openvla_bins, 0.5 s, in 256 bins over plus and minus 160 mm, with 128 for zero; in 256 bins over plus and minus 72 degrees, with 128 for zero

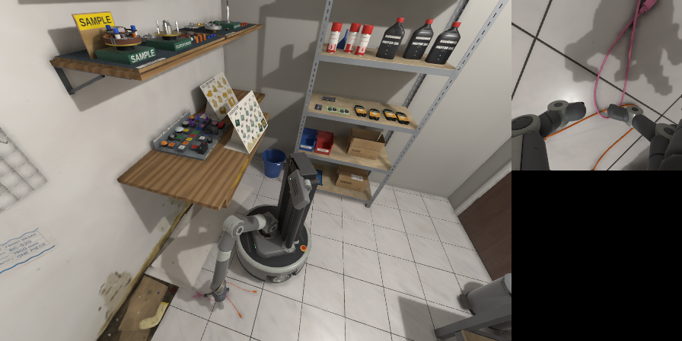R -247 897 1434, -6 72 69, -22 -68 69, 30, tips 0 -27 158, 30 124 157, 0 25 160, -30 123 159. Base. Camera 1689, 5 -75 -67

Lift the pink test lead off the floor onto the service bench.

127 142 141 128 128 128 50 128 128 128 128 128 128 128 128 128 128 128 128 128 128 128
